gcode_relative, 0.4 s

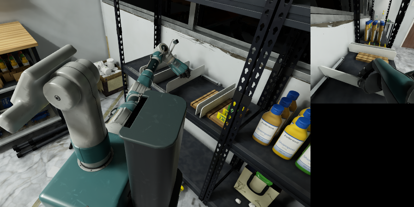R -28 -832 741, -34 -46 -82, -84 55 4, 0, tips 15 38 124, 24 52 125, 5 52 124, -10 43 56, -22 42 51. Base. Camera -159 205 1360, 23 -73 -64, -95 -32 1

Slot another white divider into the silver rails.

G91 G1 X2.2 Y2.7 Z-6.1
M100 (thumb) 0.0 -0.9 0.9
